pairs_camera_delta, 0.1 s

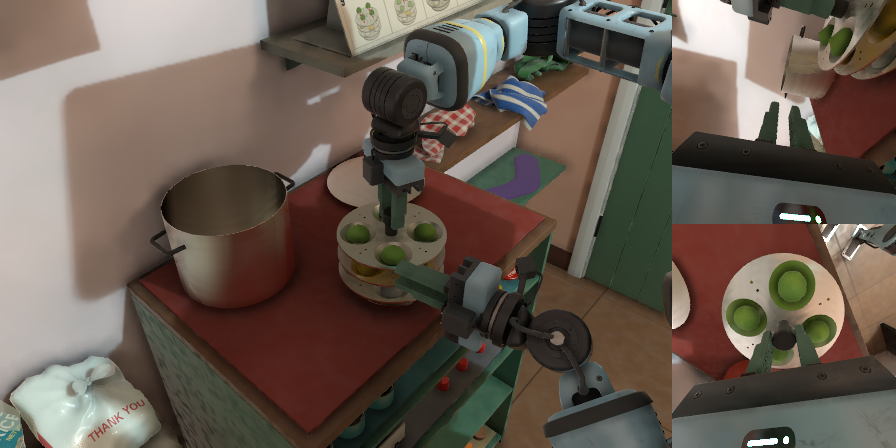R 92 -15 918, 4 80 60, 41 53 -74, 30. L 95 71 757, -80 -32 50, 5 80 60, 16. Base. Camera 699, -4 -80 -60

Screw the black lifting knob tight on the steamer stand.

R: position x=+0 y=+0 z=+0 rotation rx=+1.0 ry=+18.6 rz=+14.1 grip=-29 | L: position x=+0 y=+0 z=+0
